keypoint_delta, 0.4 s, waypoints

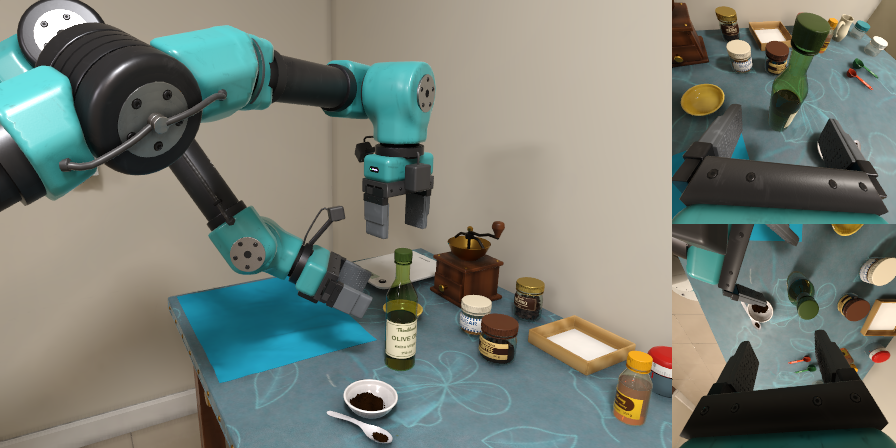R 90 217 720, 0 100 -1, 79 1 62, 70. L 39 349 767, 90 44 -5, -5 -1 -100, 94. Camera 481, 0 29 96, 100 0 0

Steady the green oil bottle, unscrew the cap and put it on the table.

R501509524495500510508499490 L501507500501497500501497500
